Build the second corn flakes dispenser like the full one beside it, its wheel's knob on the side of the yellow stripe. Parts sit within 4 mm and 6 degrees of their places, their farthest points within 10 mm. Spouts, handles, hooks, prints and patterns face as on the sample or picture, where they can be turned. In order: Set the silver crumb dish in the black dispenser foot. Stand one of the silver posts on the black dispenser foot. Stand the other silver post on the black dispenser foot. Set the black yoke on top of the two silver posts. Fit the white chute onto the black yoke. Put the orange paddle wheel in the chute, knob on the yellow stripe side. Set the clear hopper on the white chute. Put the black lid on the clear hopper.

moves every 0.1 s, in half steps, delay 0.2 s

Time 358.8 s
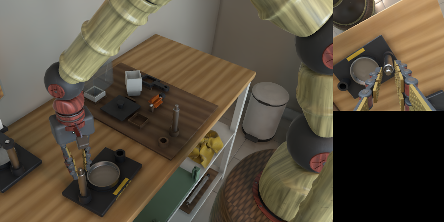C540 R453668392500600500415499448024e527523377

R543468547
R559490565
R569508574502500499510
R573514579
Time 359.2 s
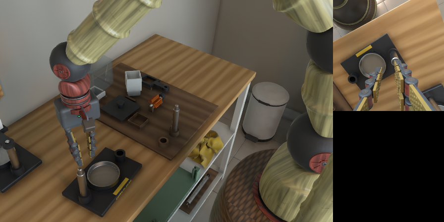C540 R461660401499600499415499448024e535519379

R575512580
R576504582
R578498582
R578494584
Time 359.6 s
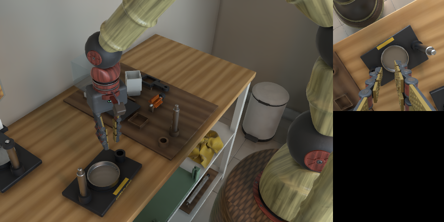C540 R476663418499600500415499448028e542517386

R576492584501502497500
R576490584
R574490585
R576492584
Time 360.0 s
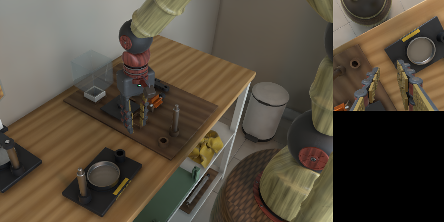C540 R491662434500600499414499448034e550516392

R576496582
R573498579
R566500573
R554500560
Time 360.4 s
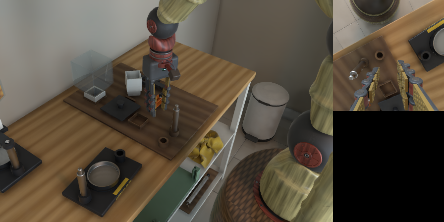C540 R509661453500600499414499448034e556516399

R543502547
R532500534
R522500522
hold
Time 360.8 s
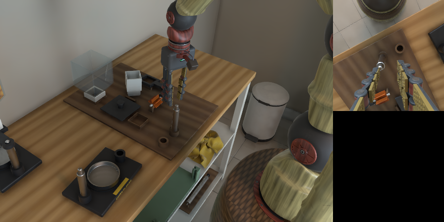C540 R518662464500600500414500448034e559517404

R503496501
hold
hold
R502498499
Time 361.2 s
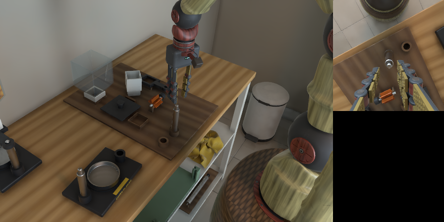C540 R520662466500600500414500448034e559517405

hold
hold
R501498497
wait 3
R501510497
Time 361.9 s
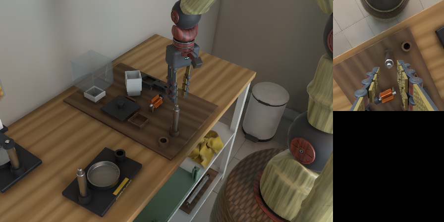C540 R520662466500600500414501448034e559517405

R501526497
R501540497
R501544497501500502466
R501536497
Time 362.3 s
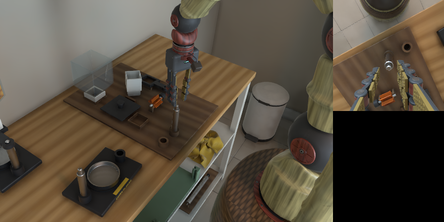C540 R520668466500600500414501448034e557520408

R501520497
R502506499
R503500497
hold
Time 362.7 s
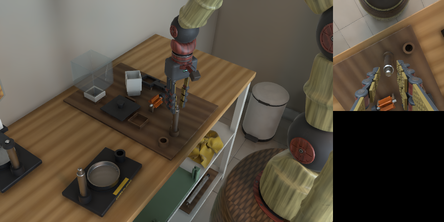C540 R520673466500600500414500448023e555522411

hold
hold
hold
hold
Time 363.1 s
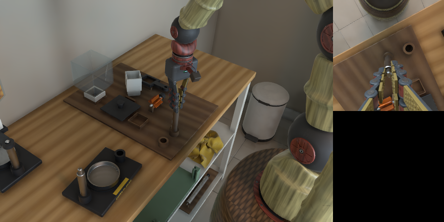C540 R520674465500600500414500448010e555522411

hold
R501496497
hold
hold
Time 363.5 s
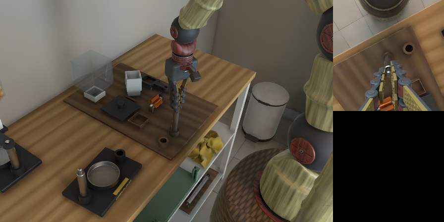C540 R520674465500600500414500448009e555522410

hold
R502480499
R502464499
R499450498
R496444495
R479448482
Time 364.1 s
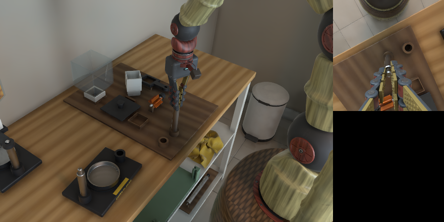C540 R520668465500600500414500448009e558519407

R459460465
R437480449
R423498439
R417500435
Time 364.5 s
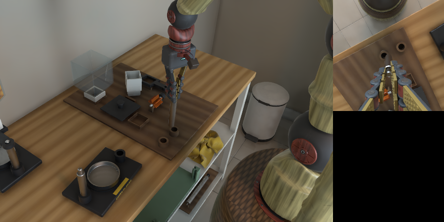C540 R511659459500600501414500448009e557516400

R417494433
R417490433
R419490434
R427492440
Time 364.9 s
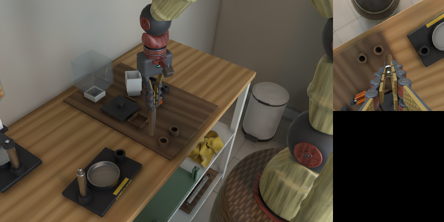C540 R492659444501600501414501448009e549517395

R435496450
R449502460
R462508468
R479512482
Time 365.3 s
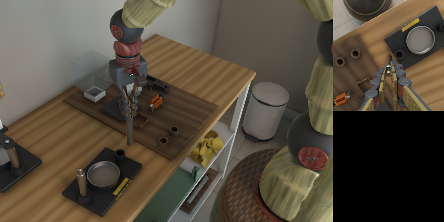C540 R477659433500600501414501448009e542518392

R494516494
R500510500
hold
hold
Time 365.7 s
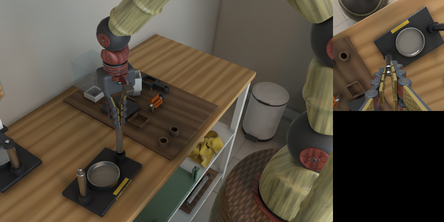C540 R474663431500600500414500448009e539520392

hold
hold
hold
R505496503
hold
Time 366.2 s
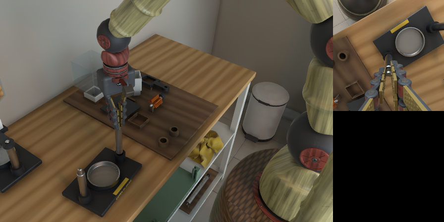C540 R474663431500600500414500448009e539520392

hold
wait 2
R503502501
R505506503
R505508503
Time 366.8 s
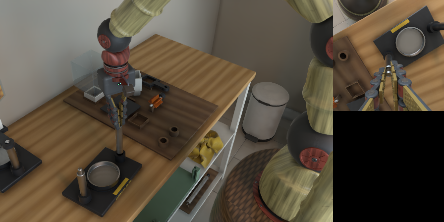C540 R474663431500600500414500448009e539520392

R503508501
R502508499
R504508499
R504510499
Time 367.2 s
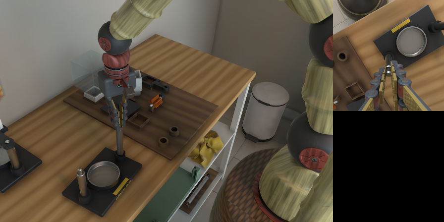C540 R474665431500600500414500448009e538521393

R504512499
R504514501
R506518500
R506520498
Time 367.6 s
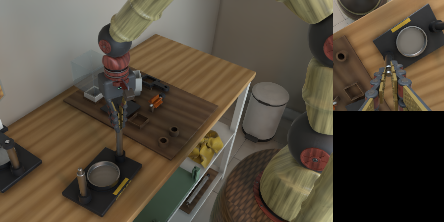C540 R474667431500600500414500448009e537522394

R506522498
R506522498
R506522498
R506522498
